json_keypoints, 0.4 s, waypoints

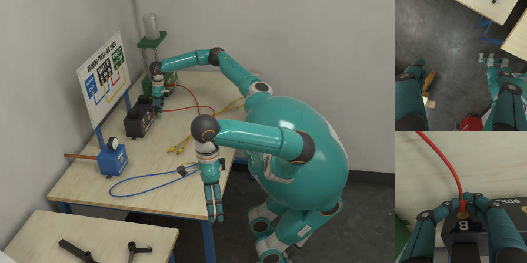R 519 -520 884, 8 -4 -100, 38 93 0, 7, tips 0 -11 145, 12 11 146, -12 14 146. L 346 516 1185, 0 0 -100, 0 -100 0, 126, tips 0 75 145, 12 -74 147, -12 -74 147. Base. Camera 386 1360 1989, -2 -83 -56, -99 9 -10
{"right": {"points": [509.2, -515.4, 1003.4, 513.5, -532.0, 883.9, 523.6, -507.3, 883.8], "thumb": [0.0, -11.1, 144.5], "index": [11.5, 10.9, 146.4], "middle": [-11.5, 14.4, 145.8]}, "left": {"points": [345.6, 515.6, 1305.5, 345.6, 442.5, 1185.5, 345.6, 588.6, 1185.4], "thumb": [0.0, 75.1, 145.4], "index": [11.5, -74.1, 146.5], "middle": [-11.5, -74.1, 146.5]}, "base": [0.0, 0.0, 0.000]}

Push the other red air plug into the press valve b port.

{"right": {"points": [525.6, -520.9, 1003.6, 531.3, -534.3, 884.1, 538.6, -515.7, 884.0], "thumb": [0.0, 13.4, 130.6], "index": [11.5, -9.6, 136.6], "middle": [-11.5, -4.6, 137.3]}, "left": {"points": [345.8, 515.7, 1305.3, 345.9, 442.6, 1185.3, 345.8, 588.7, 1185.3]}, "base": [-0.1, -0.5, 0.000]}
